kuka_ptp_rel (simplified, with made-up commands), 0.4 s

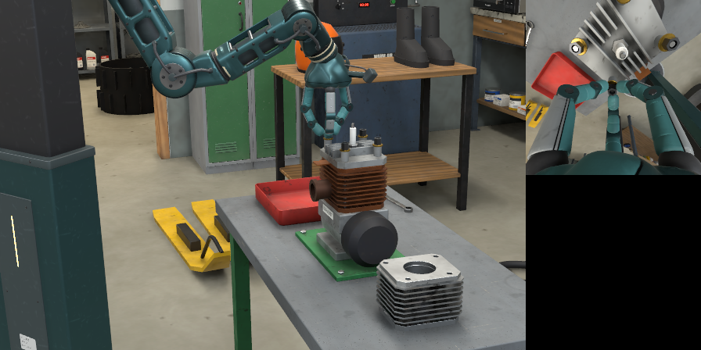R joints 57 20 100 22 -86 150, 356 -355 260, 0 1 -100, -92 38 1, 15, tips 0 -17 152, 12 7 152, -13 8 152. Torso joints 828. Base. Camera -1030 -1163 664, 78 55 -30, 57 -82 -3

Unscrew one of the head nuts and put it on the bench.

PTP_REL {A1 -0.21, A2 -0.42, A3 0.70, A4 -1.05, A5 0.55, A6 1.25}
GRIP(0.0)
SET_thumb({thumb_x 0.0, thumb_y 12.9, thumb_z -5.4})
SET_index({index_x -15.3, index_y -8.6, index_z -8.5})
SET_middle({middle_x 14.1, middle_y -8.1, middle_z -7.6})
